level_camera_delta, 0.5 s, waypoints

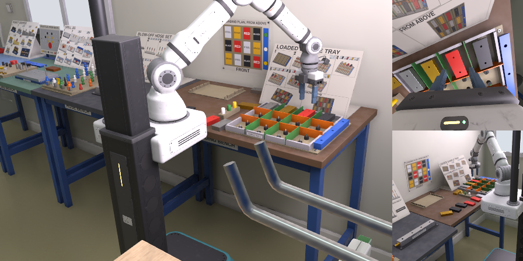R 432 571 1594, 0 100 0, 55 0 -83, 54. Base. Camera 673, -2 40 92, 100 6 0

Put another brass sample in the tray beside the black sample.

R401500586500566500500 B500500500
